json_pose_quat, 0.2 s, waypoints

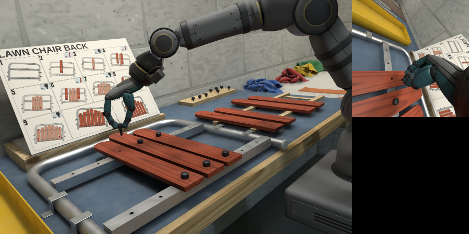R 466 417 102, 8 7 -99, 70 71 10, 9, tips 12 29 104, 19 50 105, 5 50 105. Base. Camera -109 742 289, 73 -63 -27, -67 -73 -10
{"arm": {"position": [0.466, 0.417, 0.102], "rotation": [0.022, 0.379, 0.924, 0.048], "gripper": 0.009, "thumb": [0.012, 0.029, 0.104], "index": [0.019, 0.050, 0.105], "middle": [0.005, 0.050, 0.105]}, "base": [0.000, 0.000, 0.000]}

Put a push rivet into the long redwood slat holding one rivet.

{"arm": {"position": [0.466, 0.415, 0.103], "rotation": [0.021, 0.379, 0.924, 0.048], "gripper": 0.000, "thumb": [0.013, 0.036, 0.102], "index": [0.019, 0.048, 0.104], "middle": [0.006, 0.047, 0.103]}, "base": [-0.006, 0.018, -0.001]}
